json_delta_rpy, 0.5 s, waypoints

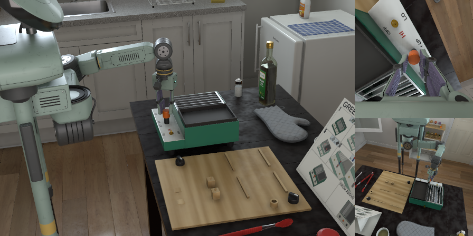R 605 287 133, 0 0 -100, -77 64 0, 27. Base. Camera 150 -1312 939, 27 85 -45, 95 -31 -4

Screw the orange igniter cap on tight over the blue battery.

{"arm": {"position": {"x": 1.8, "y": 0.7, "z": -1.1}, "rotation": {"roll": 0.2, "pitch": -0.6, "yaw": -53.2}, "grip": 0.01}, "base": {"forward": -0.1, "left": 0.1, "turn_left": 0.0}}
